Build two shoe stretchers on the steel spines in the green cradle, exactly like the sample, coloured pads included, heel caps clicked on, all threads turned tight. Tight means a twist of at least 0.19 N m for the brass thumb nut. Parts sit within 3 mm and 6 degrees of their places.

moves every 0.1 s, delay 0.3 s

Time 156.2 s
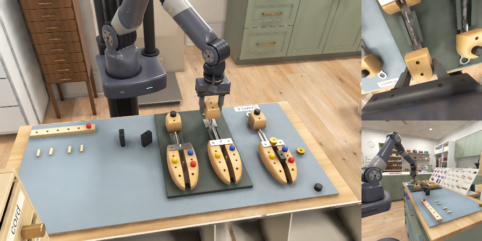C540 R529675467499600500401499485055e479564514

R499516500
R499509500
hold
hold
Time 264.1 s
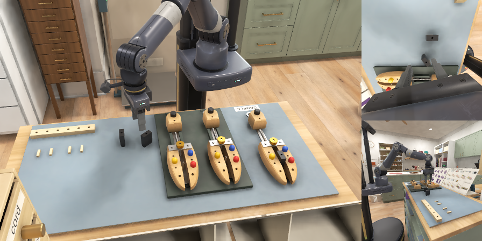C540 R466664438501600500463500593052e505576507

R496509501
R500503501
hold
hold
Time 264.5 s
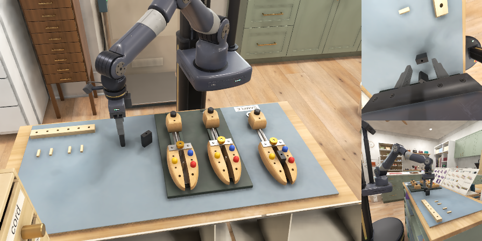C540 R452673442501600500485500599055e497582507

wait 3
R501499501
hold
R501499500
hold
hold
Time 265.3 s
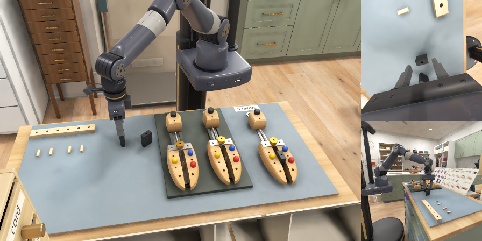C540 R452673442501600500485500599055e497581507

R501499501
R501503501
R501511501
R501516501
R500517501
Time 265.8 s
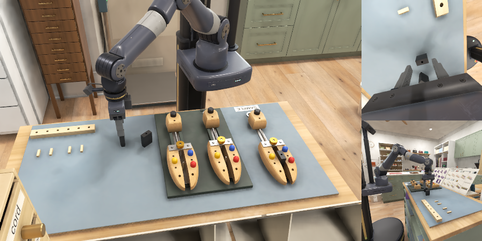C540 R452673442501600500485500599055e497581507

R500513501
R500506501
R501500501
R501499501500500501475
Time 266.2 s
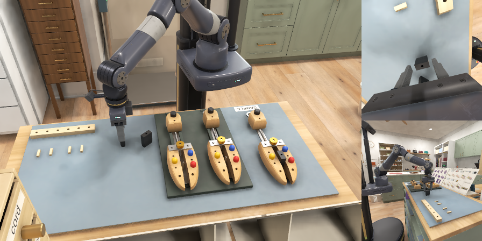C540 R452680442501600500485500599055e496583505

hold
R500499501500500500500
R500499501
hold
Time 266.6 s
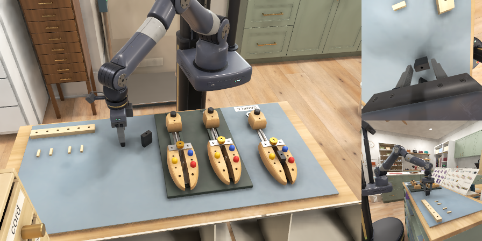C540 R453681442500600500485500599046e496584505

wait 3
R501489500
R504477499
R512464494
R521458488
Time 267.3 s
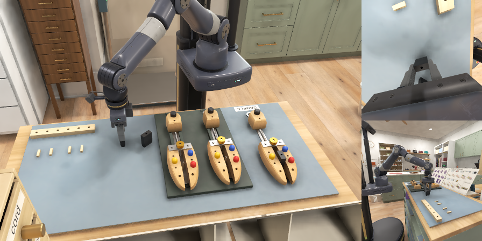C540 R452679442500600500485500599035e496584505

R532458481
R541464476
R547472472
R550478469
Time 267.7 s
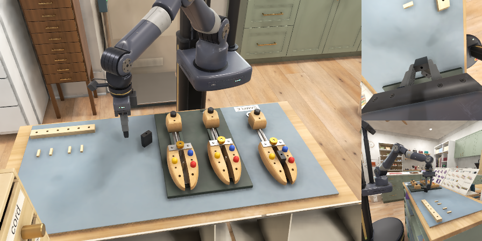C540 R459665438500600500485500599035e500579507

R551486468
R552493468
R551503469
R548512471
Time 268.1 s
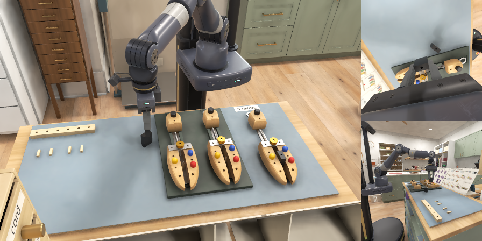C540 R482653423500600501485499599035e513579501

R536521478
R524525486
R511523494
R503519499499500500500
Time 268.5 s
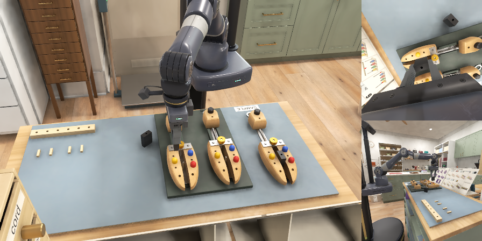C540 R500657411500600501485499599035e520585494

R500510501
hold
hold
R499499501
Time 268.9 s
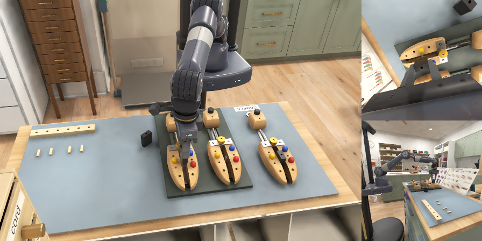C540 R505666409500600500485500599035e522589490

hold
hold
hold
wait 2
R500499502
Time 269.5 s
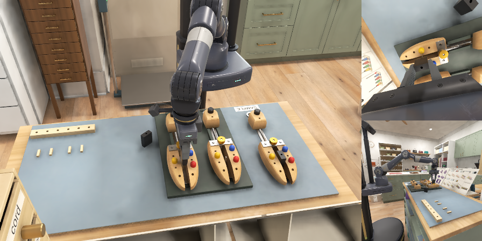C540 R505667409500600500485500599035e522590490

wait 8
R499500501
R499502502
R499504502
R500507502
R500511502
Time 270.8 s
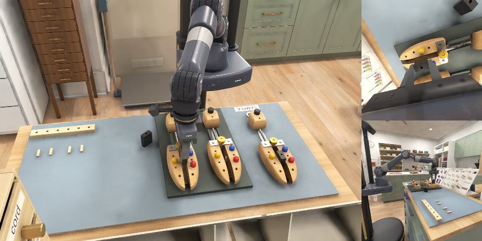C540 R504667409500600500485500599035e522589490

R500516502500501500500
R500517502
R500517502
R500510502
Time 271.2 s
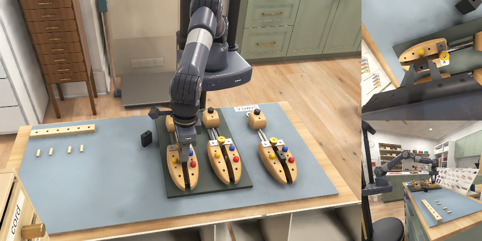C540 R504671409500600500485500599035e522590490

hold
hold
R500500502500500500510
R500500502500500500507
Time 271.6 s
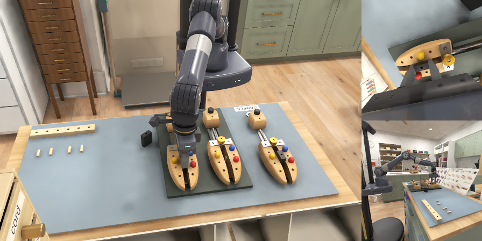C540 R504677409500600500486500599035e522592489

hold
hold
hold
hold
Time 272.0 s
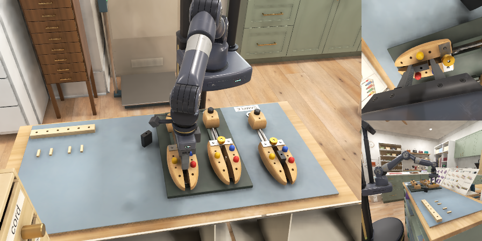C540 R504677409500600500486500599042e522592489

R500489501
R500480501
R497473504500502501500
R493472509500506500504
R484474518500514500500
R474480527500521500507
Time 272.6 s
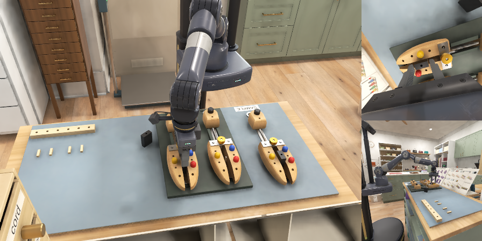C540 R504673409500600500486500599042e522590490

R466489534500527500500
R462496539500531499504
R460503542500533499500
R462509540501532500500
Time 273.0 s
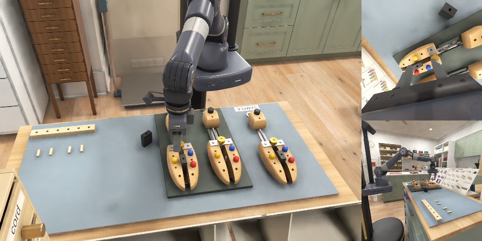C540 R496662418499600500510500599050e518579499

R467516535501528500500
R474521528500522500500
R485520516500513500500
R493517508500506500500
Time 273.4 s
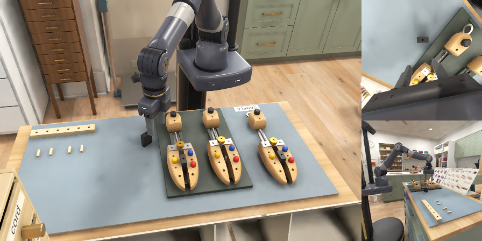C540 R481663433500600500551500586054e512574506

R498510502
hold
hold
hold
